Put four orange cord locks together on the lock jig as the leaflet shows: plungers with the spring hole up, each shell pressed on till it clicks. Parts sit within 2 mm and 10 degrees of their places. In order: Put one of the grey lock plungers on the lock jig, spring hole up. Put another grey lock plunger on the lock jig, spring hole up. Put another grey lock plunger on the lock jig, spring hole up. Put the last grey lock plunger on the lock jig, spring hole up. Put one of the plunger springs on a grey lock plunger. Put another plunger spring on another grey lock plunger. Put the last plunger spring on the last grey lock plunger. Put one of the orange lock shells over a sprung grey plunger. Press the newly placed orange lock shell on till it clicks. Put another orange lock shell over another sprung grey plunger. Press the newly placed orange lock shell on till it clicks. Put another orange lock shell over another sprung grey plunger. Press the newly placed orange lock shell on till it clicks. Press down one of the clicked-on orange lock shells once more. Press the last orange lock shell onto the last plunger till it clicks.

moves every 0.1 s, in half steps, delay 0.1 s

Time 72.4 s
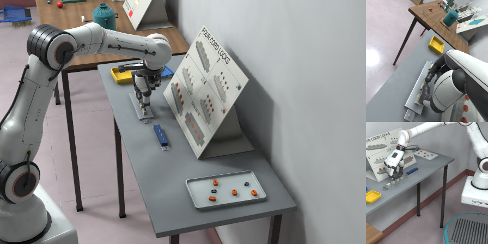C533 R466758686502600498471503596000t525551655i526582657m509563597r486558586l470557578e415657585

hold
R499500498
R499500496
R499502496
hold
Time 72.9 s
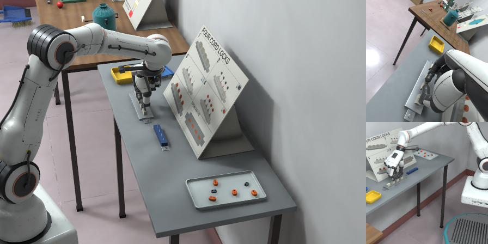C533 R466759686502600498471503596000t525551655i526582657m509563597r486558586l470557578e416657585

R499500498
R499498498
hold
hold
hold
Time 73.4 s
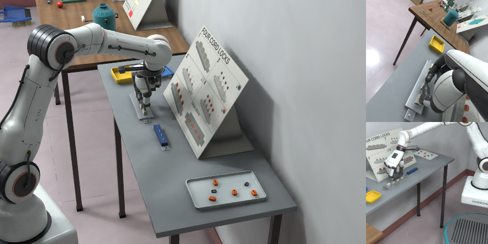C533 R466759686502600498471503596000t525551655i526582657m509563597r486558586l470557578e416657585

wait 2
Rt500502499
Rt500501499i500499499
Rt500499500i500501500
Rt500499500
Rt500498500i500502500
Rt500497500i499504500m500500501r500500501l500500501
Rt500498500i499503500m500499505r500500503l500500502
